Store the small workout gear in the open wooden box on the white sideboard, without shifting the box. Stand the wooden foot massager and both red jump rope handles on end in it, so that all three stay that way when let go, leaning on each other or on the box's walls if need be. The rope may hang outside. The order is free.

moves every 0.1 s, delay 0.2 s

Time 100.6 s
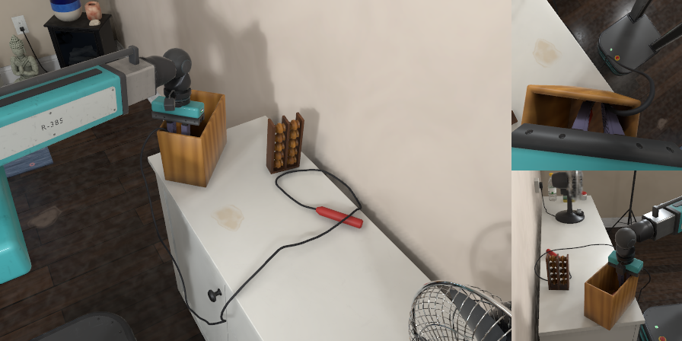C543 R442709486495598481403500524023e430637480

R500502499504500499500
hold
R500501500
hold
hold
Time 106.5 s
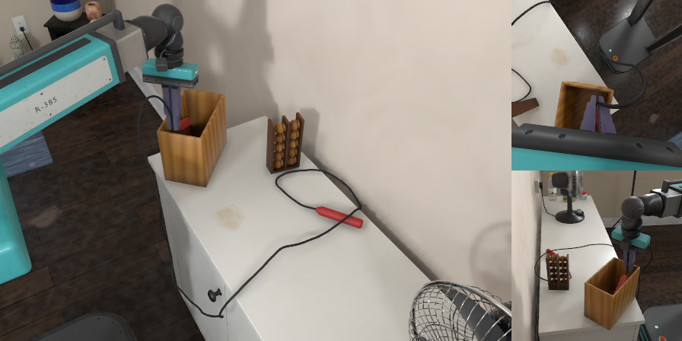C543 R442681489497599484402500522006e429613480

hold
hold
hold
hold
hold
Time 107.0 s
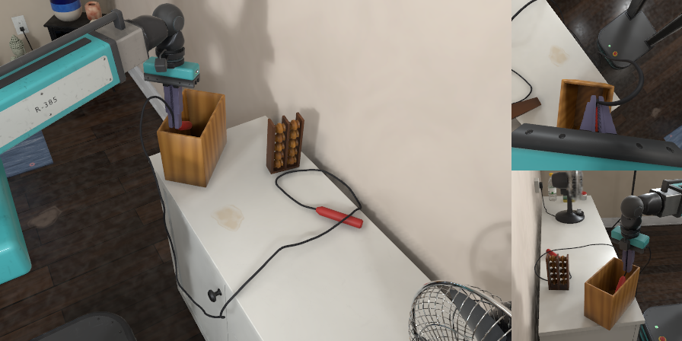C543 R442681490497599487403500525006e429613480

hold
hold
hold
hold
hold
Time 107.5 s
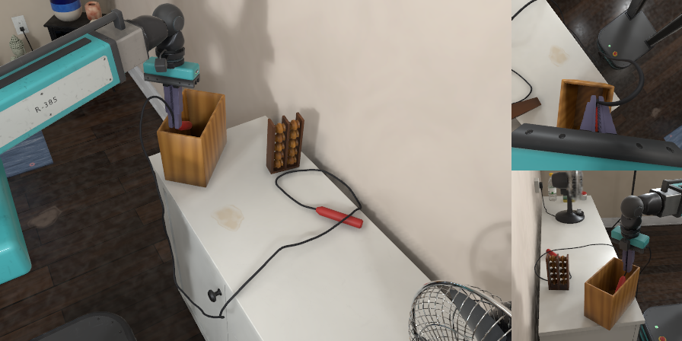C543 R442681490497599487403500525006e429613480

R501499500501503500509
R501499500502506500500
R501500500502507500500
R501500500501507499500
R501500500501506499500
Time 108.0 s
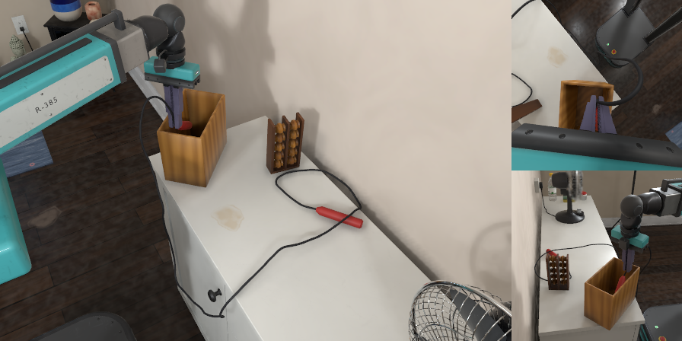C543 R442681490496599489405500532006e429613479

R501499500501505500500
R501499499501503500500
hold
R500500500
hold
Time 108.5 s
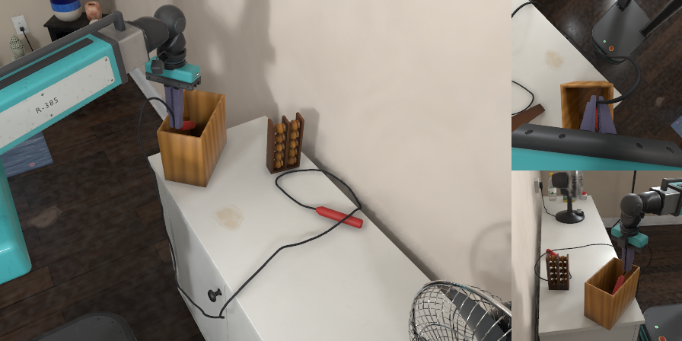C543 R443681490496599491408500539006e430613478

hold
hold
hold
hold
hold
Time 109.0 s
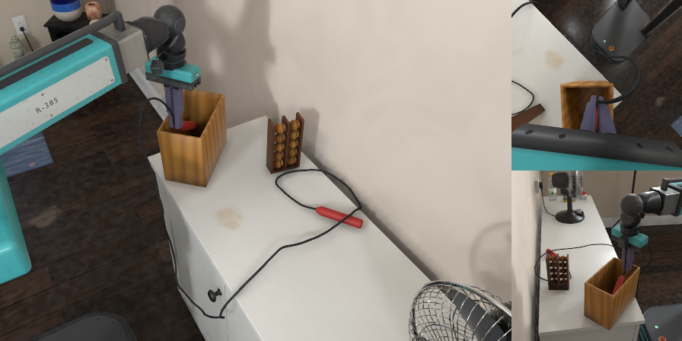C543 R443681490496599491408500539006e430613478

hold
R502499507501500500500
R505497513502500499500
R507495516503500499500
R507493516504500499500
R506491515505500498500
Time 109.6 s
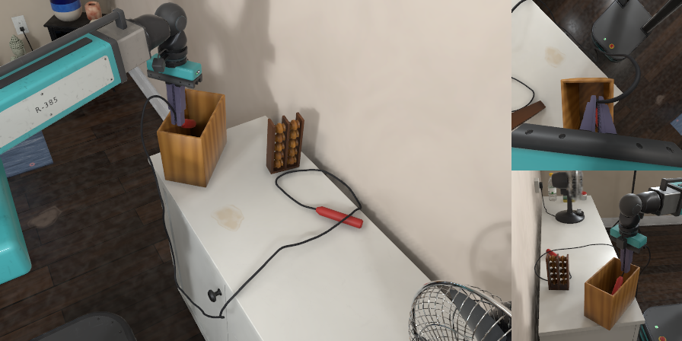C543 R444680495497600493408500539006e431612480

R505489513505500498500
R504488512505500498500
R504488512506500497500
R505488512506500497500
R505489513506500498500
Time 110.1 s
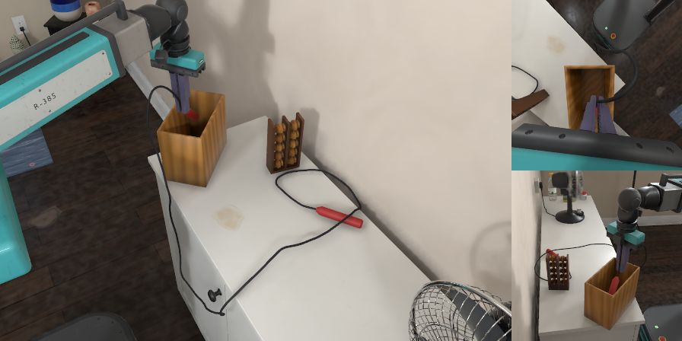C543 R447674502501600502408500539006e431607481

R505489514506500498500
R505490514505500498500
R505490515505500498500
R505491515506500498500
R505492514506500498500
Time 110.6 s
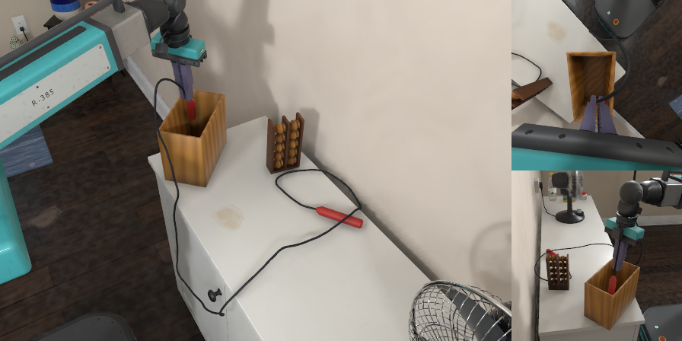C543 R450669509505599511408500539006e431603482

R504493512505500498500
R502496508
hold
hold
hold
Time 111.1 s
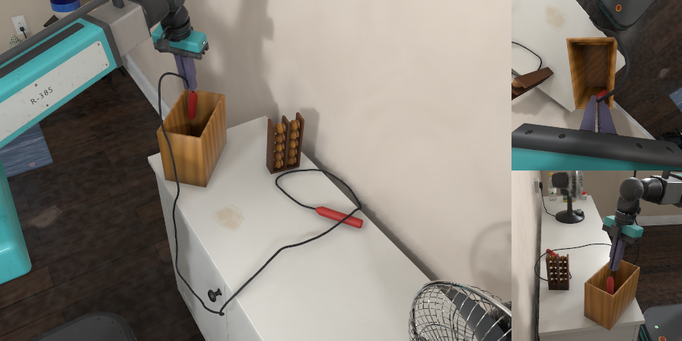C543 R451666514507598518408500539006e431601482

hold
hold
hold
hold
R499502494497500499500
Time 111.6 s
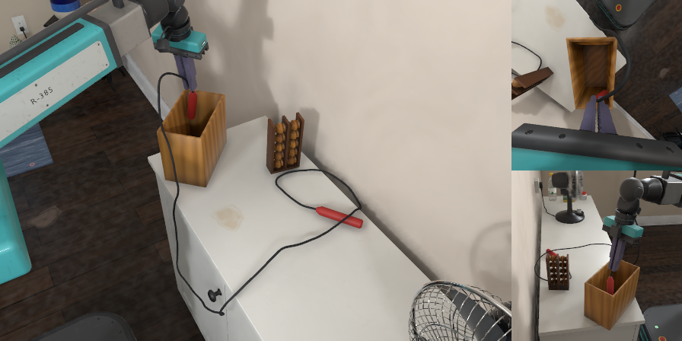C543 R451666514507598518408500539006e431601482

R497504487494499498500
R495505483492499498500
R494506483491499499500
R494507482491499499500
R494507482491499498500
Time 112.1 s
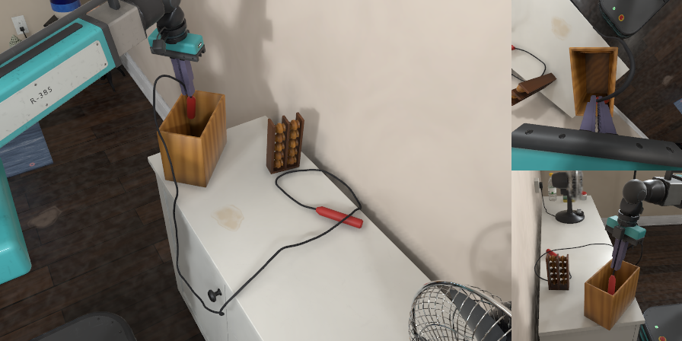C543 R449668508510599508407506537006e428602482

R493508480491499498500
R492510480491500499500
R492511479491500499500
R491512479492499499500
R491512480493499499500
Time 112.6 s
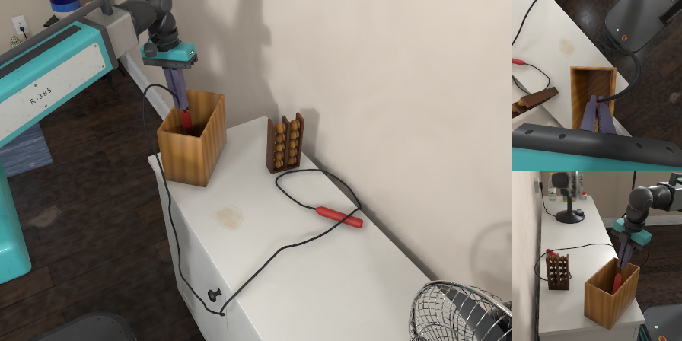C543 R446673497513599492407515535006e423607482

R491512482494499499500
R493510485495500499500
R494509488496500500500
R497505493
hold
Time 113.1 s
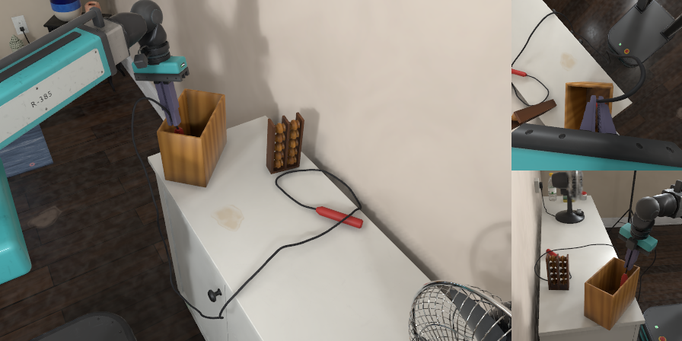C543 R441679488514597482407520532006e418613480

hold
hold
hold
hold
hold
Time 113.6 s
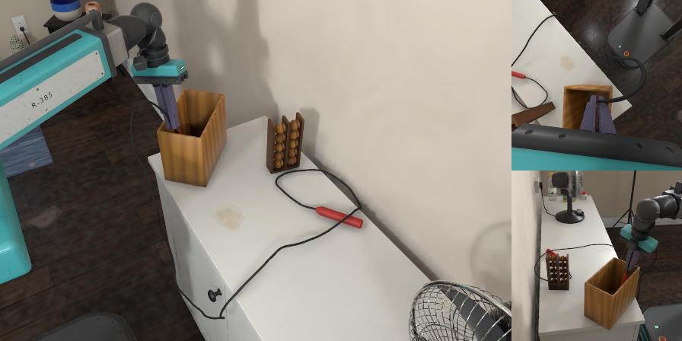C543 R441680488514597482407519532006e418613480

hold
hold
hold
hold
R503490501503499500508
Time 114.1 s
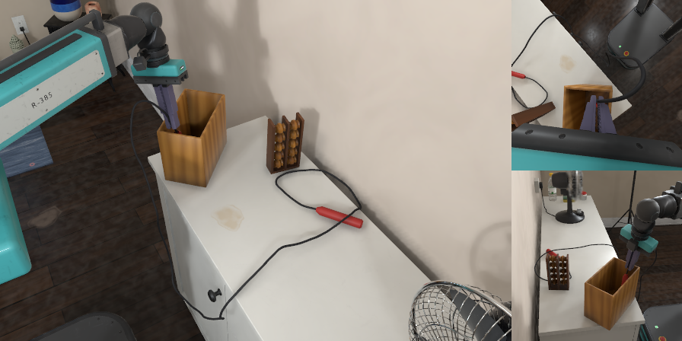C543 R441680488514597482407519532006e418613480

R508479503506498501500
R512469504509497501500
R514463506511496501500
R516459506513496501500
R519456507513496502500
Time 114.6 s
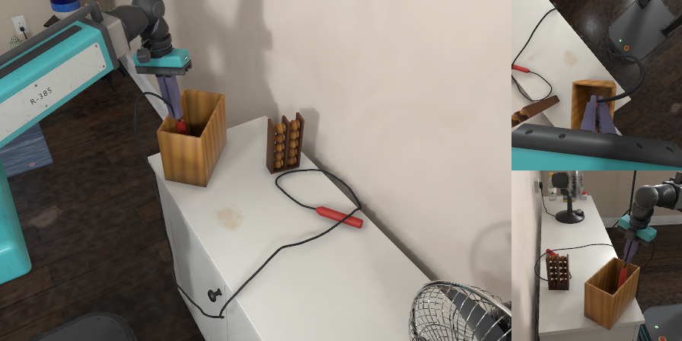C543 R446668490513599495406514530006e421602474

R522456507514495502500
R524458507514495502500
R527461507515495501500
R530466508516496501500
R536481507516496499500
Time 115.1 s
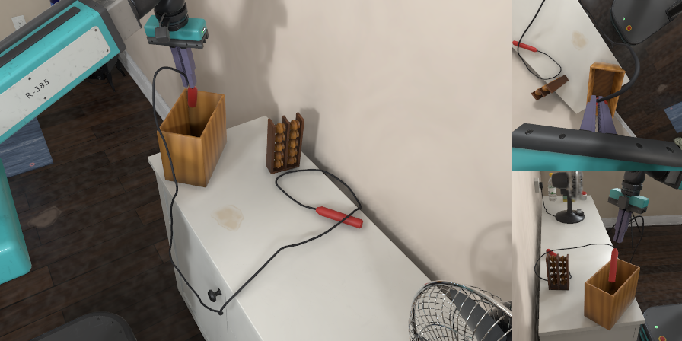C543 R457646493509597521403504524006e434585462

R541498507516496498500
R541514506514497497500
R539525505512498496500
R535532504511499495500
R532536504510499495500
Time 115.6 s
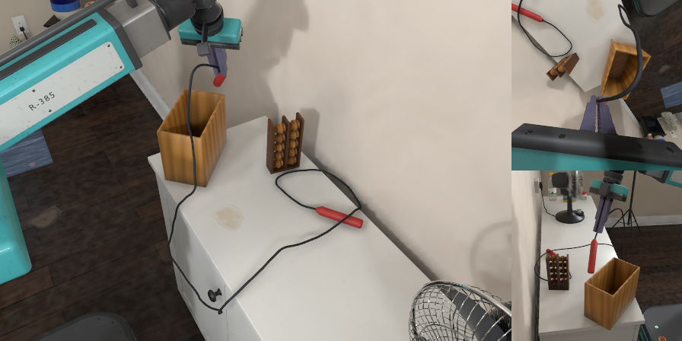C543 R477646497510588546402501518006e451590451

R527540504508499496500
R521542505507499496500
R514544505506499497500
R508546505505499497500
R505548504505500498500
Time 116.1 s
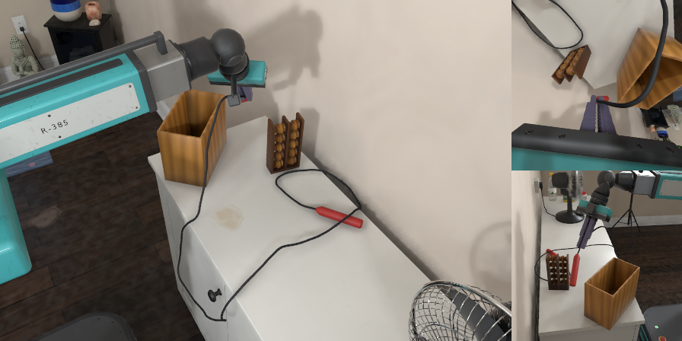C543 R491667499514579559401506516006e459613445

R503548504504500498500
R502547504504499498500
R502547505503499498500
R502545504503500499500
R501543502503500499500
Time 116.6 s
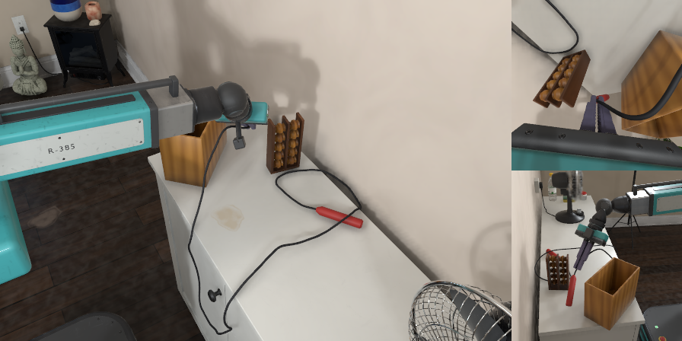C543 R492693502516574565402508515006e459637444

R500539499502499499500
R499534497501499499500
R499529495501500500500
R499525495
R499520496
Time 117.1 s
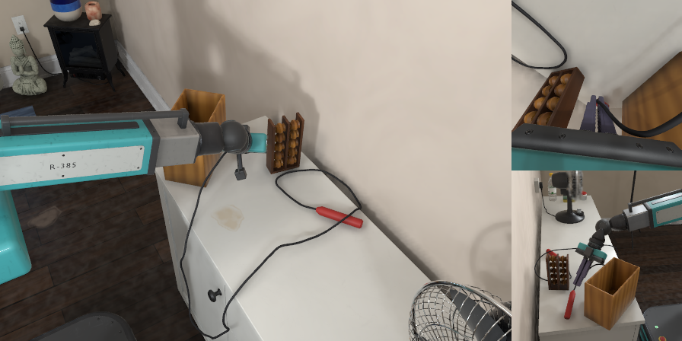C543 R492713501517571568402509515006e460656442

R499516497500500500500
R500509498
hold
hold
hold
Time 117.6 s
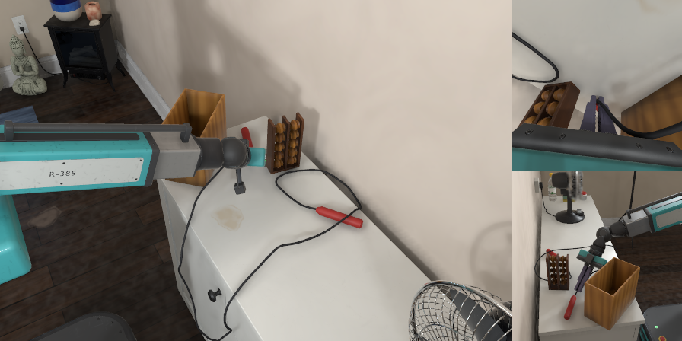C543 R492720500517571569402509515006e460662441

hold
hold
hold
hold
R500500500500500500514
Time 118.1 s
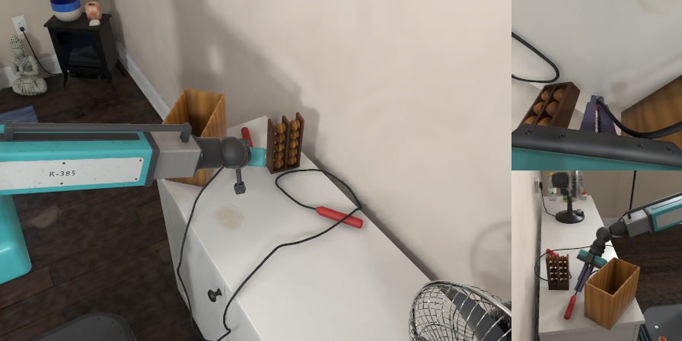C543 R492720500517571568402509515006e460661441

hold
hold
hold
hold
hold
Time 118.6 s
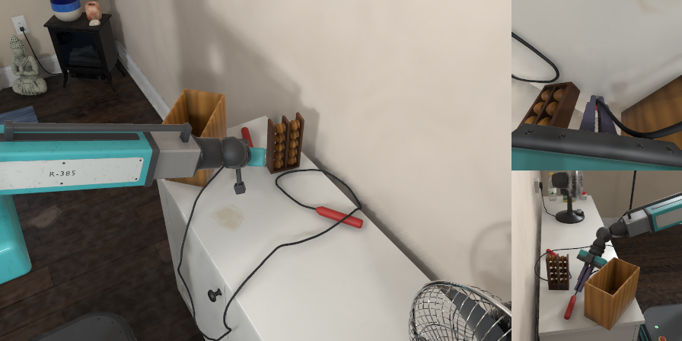C543 R492720500517571568402509516020e460661441

hold
hold
hold
hold
R498486498500500500525
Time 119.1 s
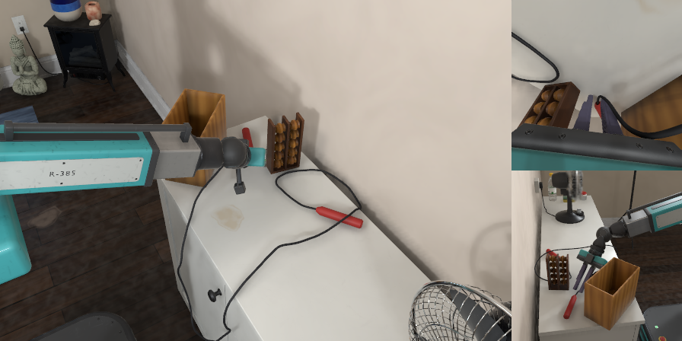C543 R492720500517571568402509515020e460661441

R496472496
R495460494
R494454493500501501500
R494453490498505504500
R495456488495509507500
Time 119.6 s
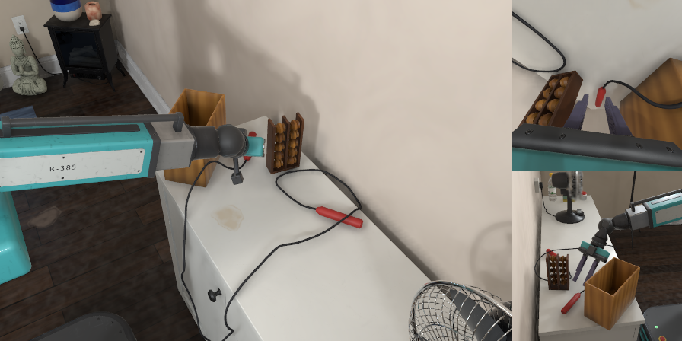C543 R490704497517571568402508516045e457648439

R497464487494512509500
R499472487493514510500
R502478490493515509500
R505480493493516509500
R509482496493516508500
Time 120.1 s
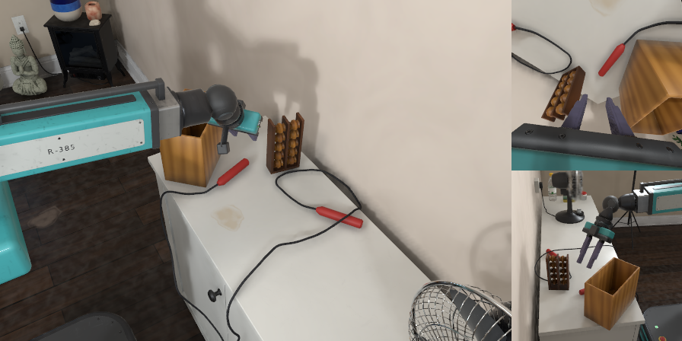C543 R489686491519581556407497537045e454628440

R512483499493516508500
R516485502493517507500
R518485505493517507500
R520487507493517506500
R522487508493517505500
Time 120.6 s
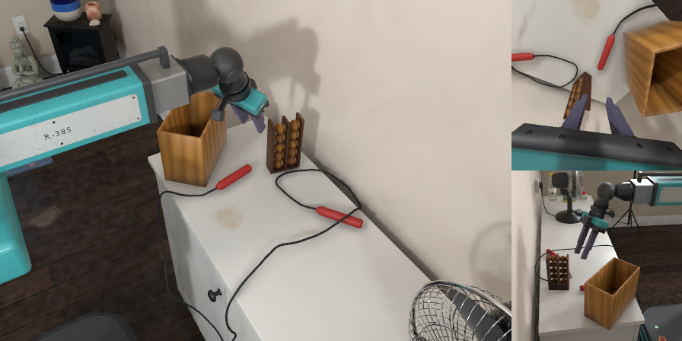C543 R496677491521590539424491564045e459615451

R522488508493517504500
R522488508494517503500
R520490507495515503500
R518490506495514502500
R516491505495512501500
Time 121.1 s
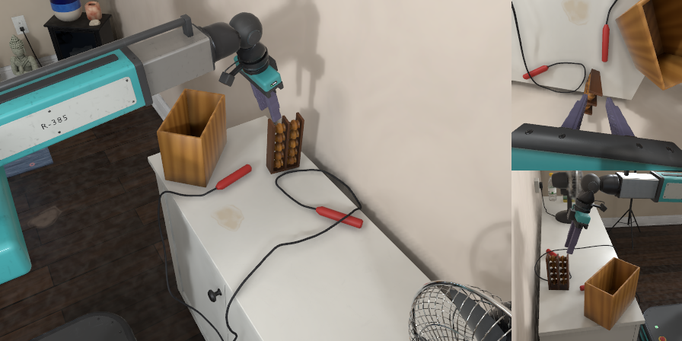C543 R507671495523595521447494585045e470607466

R513493505496510501500
R511494505497509501500
R509495504498507500500
R505497502499504500500
hold
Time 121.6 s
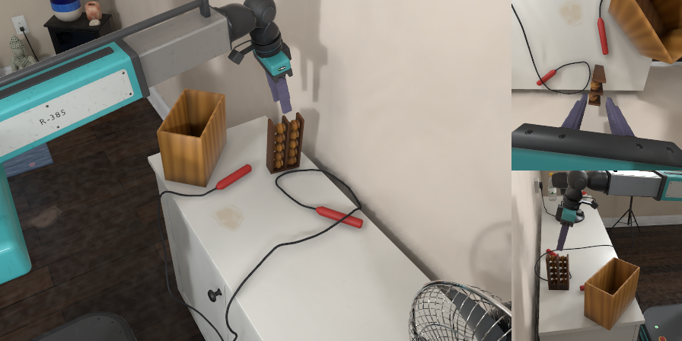C543 R514667497524596510464500593045e477603476

hold
hold
R502510501500500500526
R503521501
R504527501
R504527501
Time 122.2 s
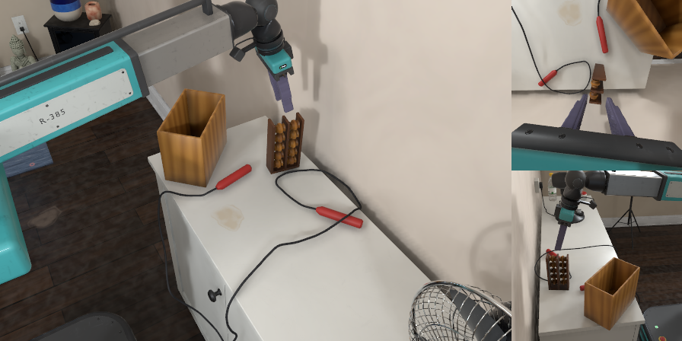C543 R514670498524597510465500594045e478606476

R503525501
R503524501500499500500
R503520501
R502516501
R501509501
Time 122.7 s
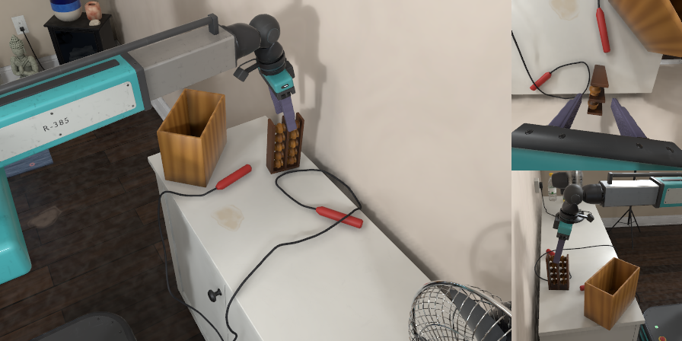C543 R516684498524597510464500593071e479617477

hold
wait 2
R500500500500500500460
R500500500500500500460
R500500500500500500460
R500500500500500500461
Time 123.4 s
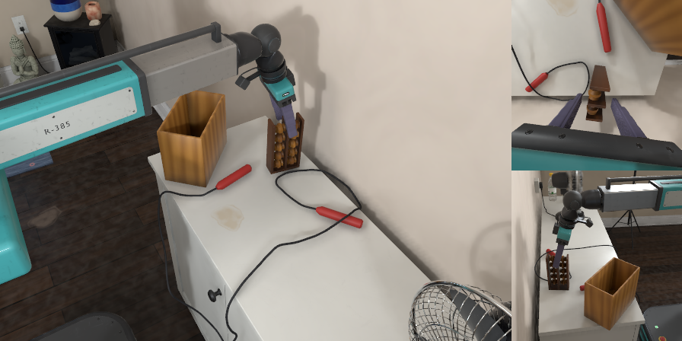C543 R517687498524597510464500593071e480619477

hold
hold
hold
R500500501500500500500
hold
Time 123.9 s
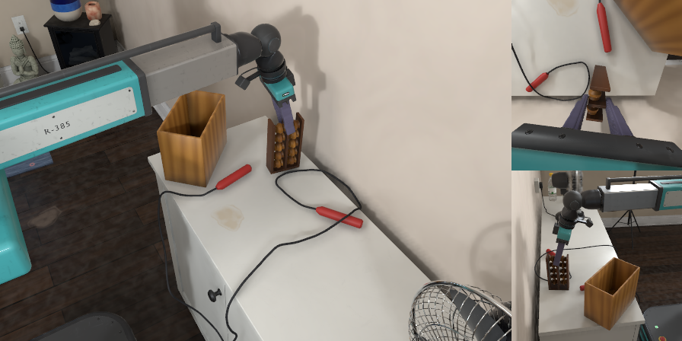C543 R517687498524597509464500593042e479619477

hold
R500500500
hold
hold
R499487500
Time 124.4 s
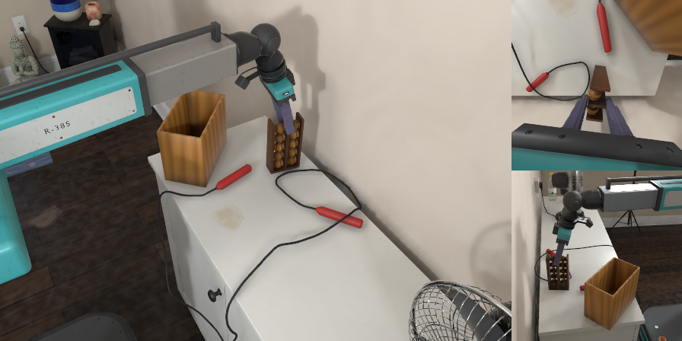C543 R517687498524597509464500593042e479619477

R497472499500501500500
R491460496500503500500
R485455493500506500500
R478453490500508500500
R473454488500510501500
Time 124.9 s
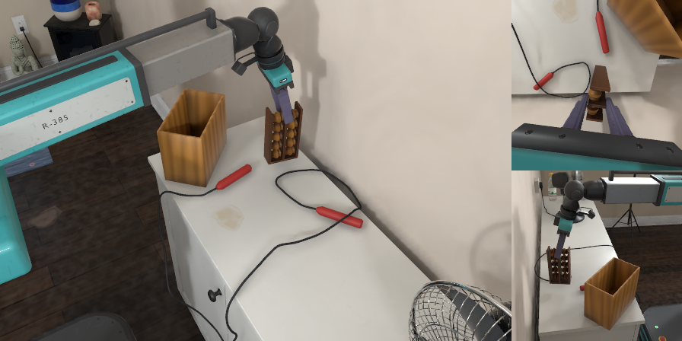C543 R513672497525597508469500595042e476607476

R470455488500510501500
R469455490500511500500
R465458493500511500500
R461463497500512500500
R456469502500512500500
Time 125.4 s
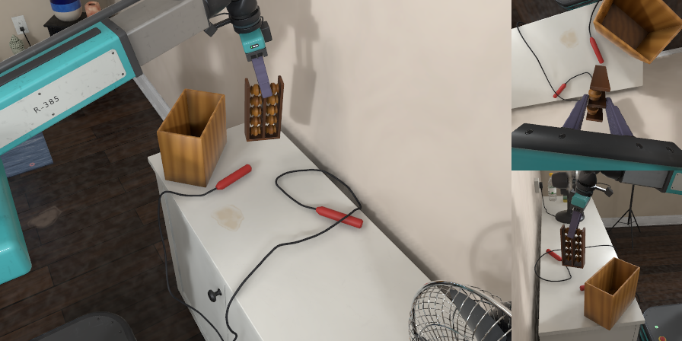C543 R497649491525597504487500599042e461587473

R453475507500513500500
R452482511500512500500
R454488514500511500500
R458493515500509500500
R462496515500508501500
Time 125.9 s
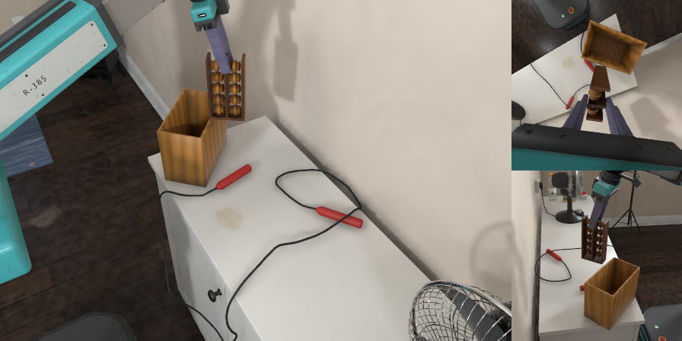C543 R473637495526597498509500600042e439577479

R466498514500507501500
R471499513500506500500
R475499511500505500500
R480499509500504500500
R489499505
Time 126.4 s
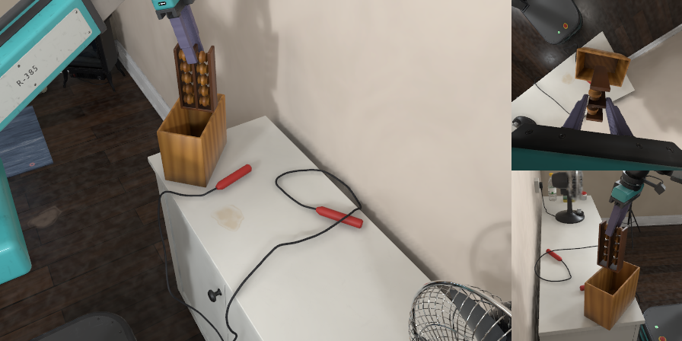C543 R456636502525597494522500598042e424577487

R496500501500501500500
hold
R500499500
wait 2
R500512500
R500525500
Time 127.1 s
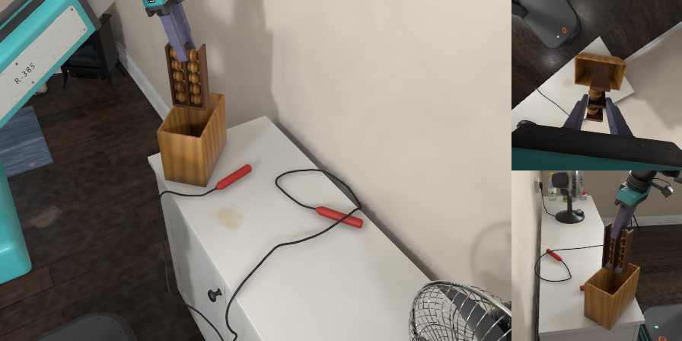C543 R453636504525597494524500597042e422577488

R500536500
R500541500
R500545500
R500546500
R500544500
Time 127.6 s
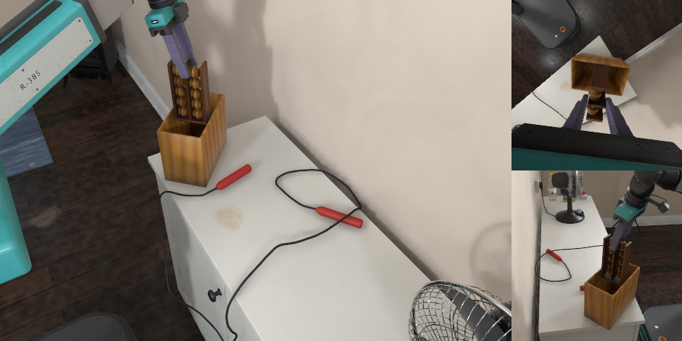C543 R453653504526596494524500597042e422593488

R500540500
R500535500
R500531500
R500527500
R499523500
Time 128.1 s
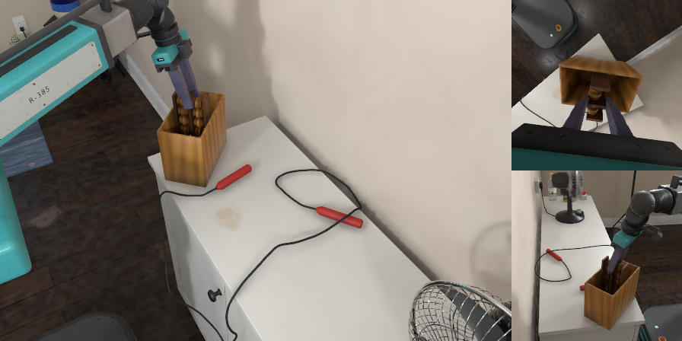C543 R453675504526596494524500597042e421611487

R499518500
R500514500
R500508500
hold
hold
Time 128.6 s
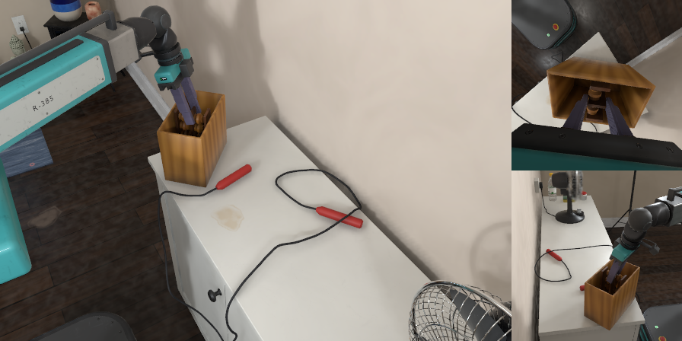C543 R453685504526596494524500597042e421618487

hold
R500500500500500500500
hold
hold
hold
R500499500
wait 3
R500500500500500500510
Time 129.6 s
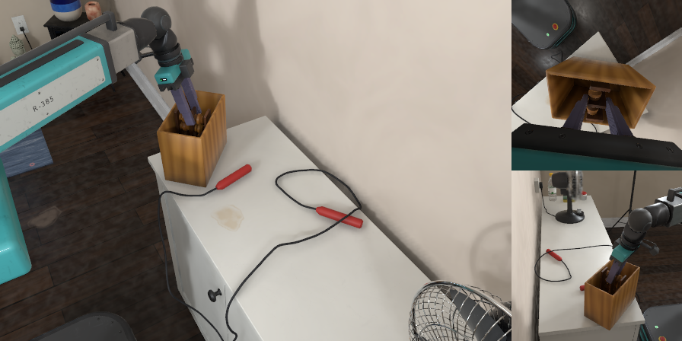C543 R453685504526596494524500597042e421618487

R500500500500500500508
hold
hold
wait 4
R500487500500500500540
R500474499500500500540
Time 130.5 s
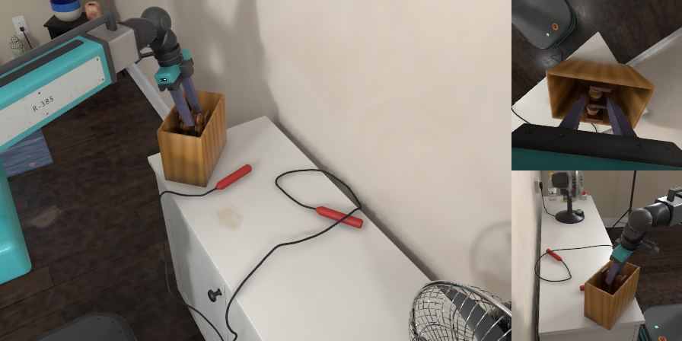C543 R453685504526596494524500597050e421618487

R504465498501497501540
R509464497502494501540
R518476495503489501540
R525491494504484502540
R529499493505481502520
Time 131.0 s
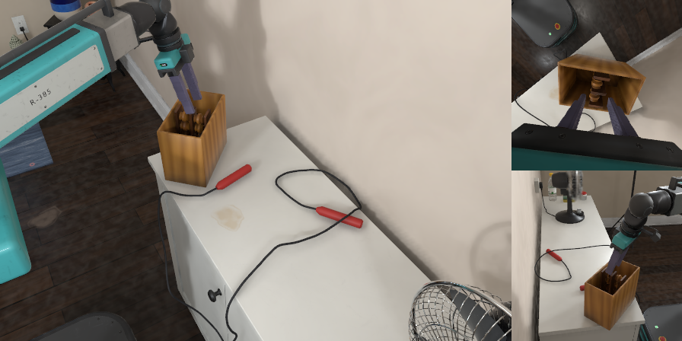C543 R455670503525597498518498598075e425605483

R530500493505481501500
R529500493506481499500
R529500493506482499500
R529500493506482498500
R529500493506482498500
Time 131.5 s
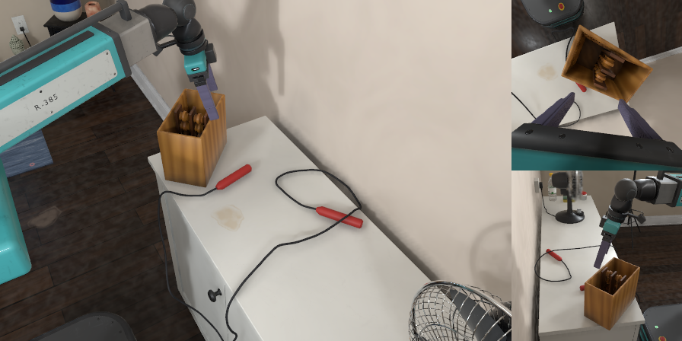C543 R470670499521597515484488598105e440605470

R526501493506481497500
R523503492506482496500
R519507492506482496500
R516510492507482496500
R513512491507482495500
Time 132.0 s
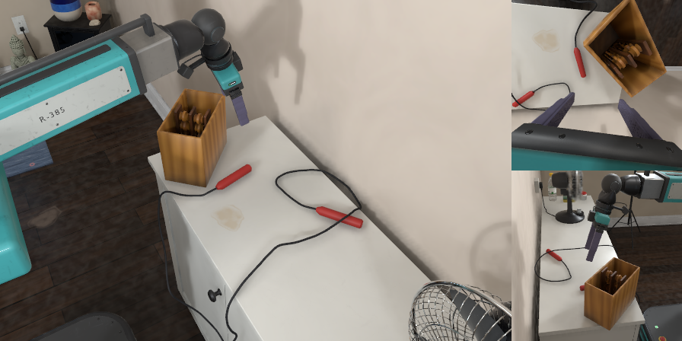C543 R484670495518593532452480585105e453608457

R510514490507483494500
R505518490507483493500
R502520491507483493500
R499523490507484492500
R497525490507484492500
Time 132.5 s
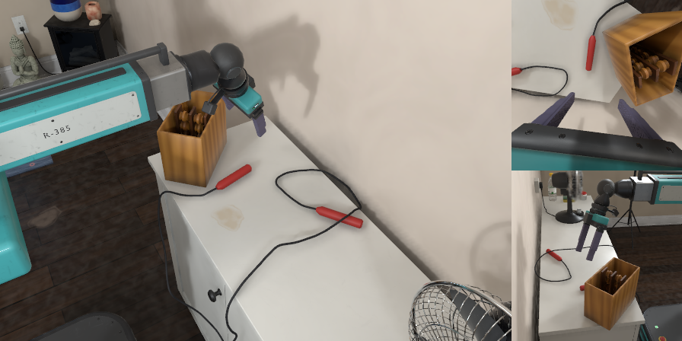C543 R489678491514586549425477562105e458619443

R495526490507484492500
R496525490508485491500
R496525489508486490500
R495524489507486490500
R496522491506487491500
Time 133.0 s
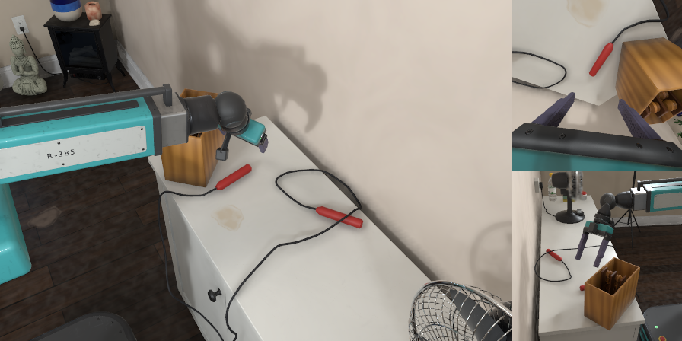C543 R487692486510577564408483535105e458636430

R496520492506489492500
R496517493505491493500
R497515493505492493500
R498512495504493494500
R499510496503495495500
